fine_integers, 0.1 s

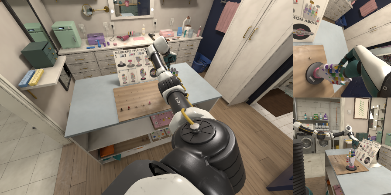R 421 -734 234, -27 -7 -96, 20 -98 1, 0, tips 16 41 123, 17 53 126, 7 45 63, -10 43 56, -22 42 51. Base. Head -48 46. Camera 55 -65 677, 45 -51 -73, -74 -67 1
42060,-73388,23433,30528,3048,-4388,0,1569,4146,12294,1731,5267,12569,660,4463,6295,-1034,4293,5599,-2194,4164,5124,0,0,0,-8358,7992

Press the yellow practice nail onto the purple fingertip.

41982,-73308,23321,30589,3057,-4448,0,1917,4908,12049,1895,3970,12064,661,4465,6286,-1046,4319,5558,-2129,4085,5142,5,2,1,-8331,7992
